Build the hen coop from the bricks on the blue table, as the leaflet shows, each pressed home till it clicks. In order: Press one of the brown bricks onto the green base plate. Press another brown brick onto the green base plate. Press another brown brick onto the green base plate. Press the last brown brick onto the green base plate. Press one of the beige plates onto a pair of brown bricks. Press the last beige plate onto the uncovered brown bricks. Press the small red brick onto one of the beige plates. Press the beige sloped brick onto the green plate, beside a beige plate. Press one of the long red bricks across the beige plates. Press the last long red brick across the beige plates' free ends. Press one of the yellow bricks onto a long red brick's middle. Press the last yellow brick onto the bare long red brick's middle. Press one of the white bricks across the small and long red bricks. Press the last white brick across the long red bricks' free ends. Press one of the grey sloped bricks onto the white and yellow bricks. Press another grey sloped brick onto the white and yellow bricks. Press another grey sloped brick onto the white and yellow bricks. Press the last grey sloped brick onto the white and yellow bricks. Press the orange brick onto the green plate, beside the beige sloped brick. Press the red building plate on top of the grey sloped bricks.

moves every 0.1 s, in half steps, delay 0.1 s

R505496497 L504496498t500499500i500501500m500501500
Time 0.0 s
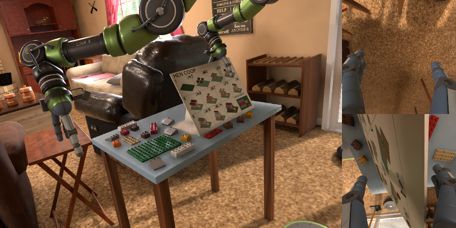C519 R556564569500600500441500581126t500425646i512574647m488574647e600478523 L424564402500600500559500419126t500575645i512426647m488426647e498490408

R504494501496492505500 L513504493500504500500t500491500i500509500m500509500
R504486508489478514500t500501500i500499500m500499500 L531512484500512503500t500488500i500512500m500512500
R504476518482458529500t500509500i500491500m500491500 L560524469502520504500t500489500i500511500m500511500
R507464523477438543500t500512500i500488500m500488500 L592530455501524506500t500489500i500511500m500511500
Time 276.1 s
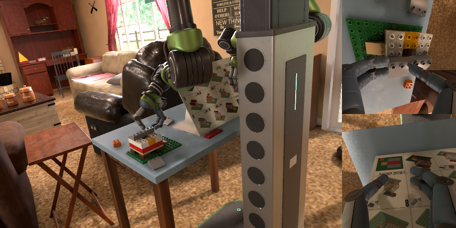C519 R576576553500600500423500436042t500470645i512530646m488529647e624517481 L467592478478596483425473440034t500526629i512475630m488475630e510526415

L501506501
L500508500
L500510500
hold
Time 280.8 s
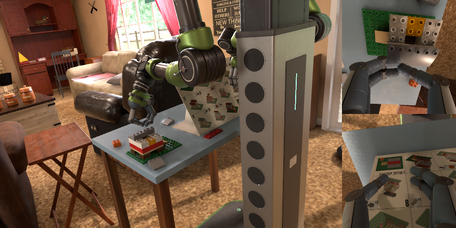C519 R576576553500600500423500436042t500470645i512530646m488529647e624517481 L462591483500600500422500437000t500504628i512495630m488495630e518527419

L503530497t500494496m500505497
L504528496t500495497m500505498
L504532493
L504530490
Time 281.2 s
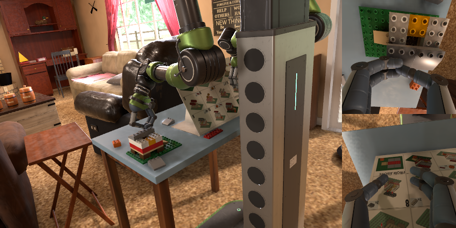C519 R577576553500600500423500436042t500470645i512530646m488529647e624517481 L462594483500600500422500437000t500502626i512498625m488496629e518527420

L504528490
hold
Li500502504
hold
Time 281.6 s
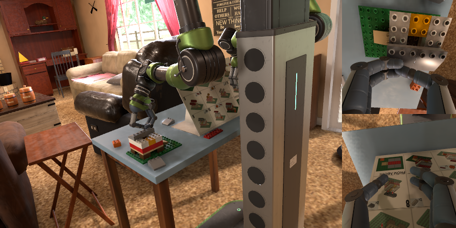C519 R577576553500600500423500436042t500470645i512530646m488529647e624517481 L462594483500600500422500437000t500502625i512498624m488497629e518527420

L504526490
L505530488
L505534488
hold
hold
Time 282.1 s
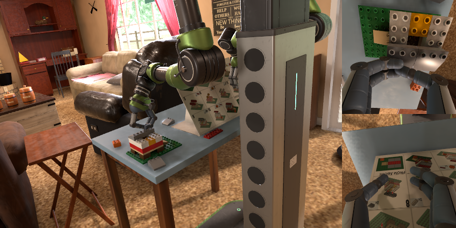C519 R577576553500600500423500436042t500470645i512530646m488529647e624517481 L462595483500600500422500437000t500502624i512499623m488497629e518527421

hold
L502510491
L500492497
L501482499
L500474500t500496499m500503498
L501456499t500505503i500494504m500495502
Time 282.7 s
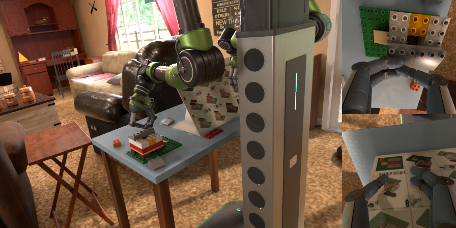C519 R576576553500600500424500436042t500470645i512530646m488529647e624517481 L462593483501600499422500437000t500503627i512497629m488497630e518527420

L500436500t500522508i500480508m500480507
L501422501t500531509i500473509m500474508
L500422500t500530507i500472506m500472506
L500444500i500481502m500481502
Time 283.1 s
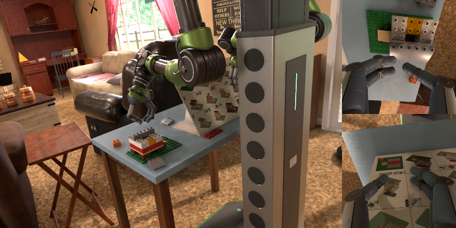C519 R576576553500600500424500436042t500470645i512530646m488529647e624517481 L462582483500600500422500437032t500526636i512477637m488477637e518526419

hold
hold
hold
hold
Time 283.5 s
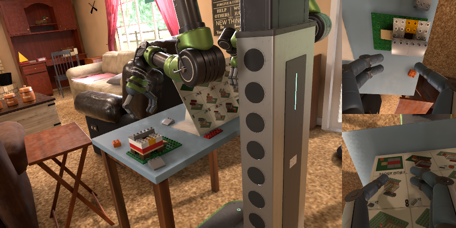C519 R576576553500600500423500436042t500470645i512530646m488529647e624517481 L462577483500600500422500437059t500539637i512463638m488463638e518527419

hold
L500500500
R500490500e501490501 L500490500e500490500
R500472500e501474501 L500472500e500474500
R500454500e501458501 L500456500e500458500
R500448500e500450500 L500448500e500450500
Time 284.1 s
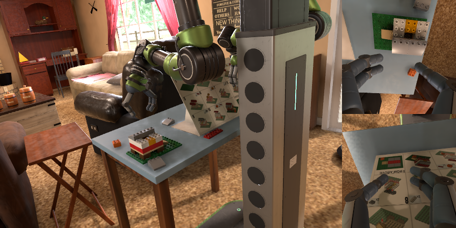C519 R576572553500600500423500436042t500470645i512530646m488529647e624513481 L462573483500600500422500437059t500539637i512463638m488463638e518523420

R501450499e500448500 L501450499e500448500
R501464499e500458500 L501462499e501458499
hold
R500494500 L500494500
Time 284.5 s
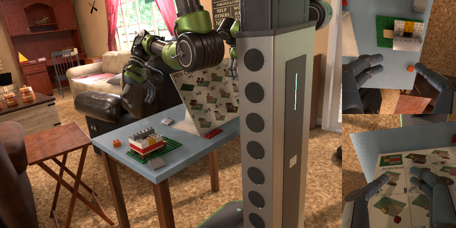C519 R576565553500600500423500436042t500470645i512530646m488529647e624506481 L462566483500600500422500437059t500539637i512463638m488463638e518516419

hold
hold
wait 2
Lt500504502i500496502m500496502
Lt500514507i500486507m500486507
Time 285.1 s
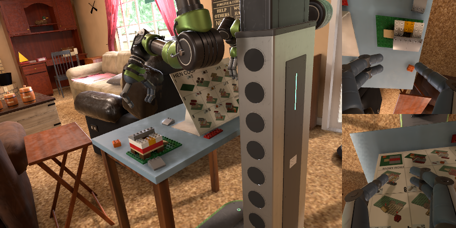C519 R576565553500600500423500436042t500470645i512530646m488529647e624506481 L462566483500600500422500437059t500539637i512463638m488463638e518516419

Lt500526509i500474509m500475509
Lt500528506i500470506m500470506
Lt500518502
Lt500511499i500489499m500489499
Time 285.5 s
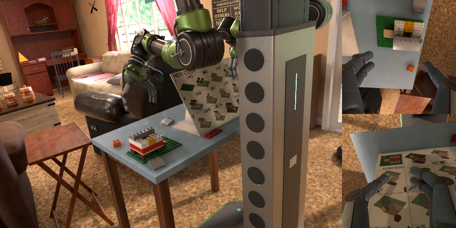C519 R576565553500600500423500436042t500470645i512530646m488529647e624506481 L462566483500600500422500437118t500567646i512432647m488432647e518516419

hold
hold
L497518516501504499500t500498500i500503500m500503500
L493538537506506497500t500488500i500512500m500512500
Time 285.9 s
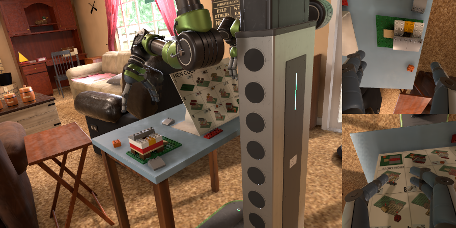C519 R576565553500600500423500436042t500470645i512530646m488529647e624506481 L462566483500600500422500437126t500574645i512426646m488426646e518516420

L492564571508506497500t500488500i500513500m500513500
L493578597510500495500t500489500i500512500m500512500
L500584619510488495500t500489500i500512500m500512500
L506582630508476494500t500489500i500512500m500512500
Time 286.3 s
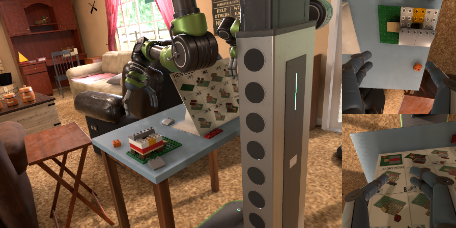C519 R576565553500600500423500436042t500470645i512530646m488529647e624506481 L461577496502600504421504439102t500561646i512441647m488441647e511519430

L514574637505460494500t500489500i500512500m500512500
L521568638502450491500t500489500i500512500m500512500
L529562635501438490500t500489500i500511500m500511500
L536556630498428487500t500490500i500505500m500505500
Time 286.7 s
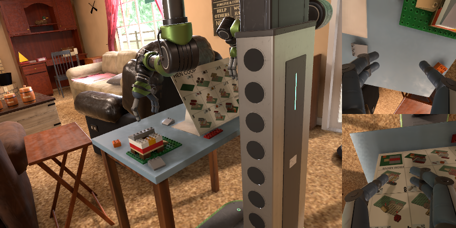C519 R576565553500600500423500436042t500470645i512530646m488529647e624506481 L463590520505600508438509422073t500547646i512456647m488456647e501520453

L545550617495416487500t500496500i500505500m500504500
L553542602492408485500i500501500m500501500
L562534575488400486500t500496499i500505500m500505500
L565524551485396487500t500499500i500501500m500501500
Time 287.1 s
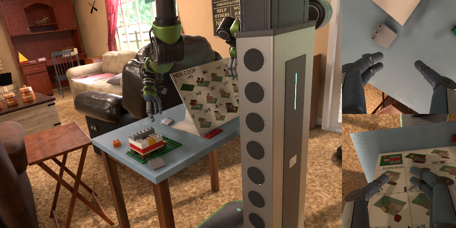C519 R576565553500600500424500436042t500470645i512530646m488529647e624506481 L472599540508599508484509402062t500540646i512461647m488461647e494514477

L564514525483394490500t500494499i500504499m500504499
L554504509480398492500t500501500i500499500m500499500
L537496498481414497500t500501500i500499500m500499500
L520490496486436498500
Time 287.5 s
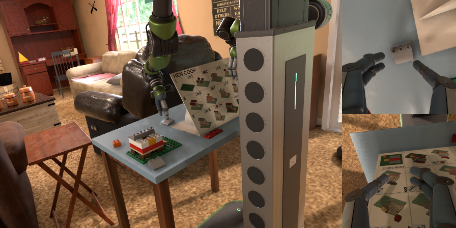C519 R576565553500600500424500436042t500470645i512530646m488529647e624506481 L482602545509600502544498410057t500537645i512464646m488463646e492511484

L507492495491462498500
L503494497496482499500
hold
hold
